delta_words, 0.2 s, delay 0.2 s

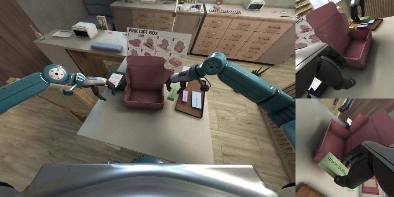R 144 425 342, 0 100 0, -91 0 42, 31, tips 15 23 124, 21 69 125, 4 69 125. L -209 428 308, 26 95 -18, -75 8 -65, 36, tips 15 -21 124, 21 -72 126, 4 -73 125. Base. Head 0 56. Camera 1322, 0 83 56, 100 0 0

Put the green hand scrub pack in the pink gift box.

R left 95 down 1 away 12 ccw 18 close 15t501510498i499493499m500496499 L right 0 tipaway 0 open 1t500500500i500500500m500500500 E500500
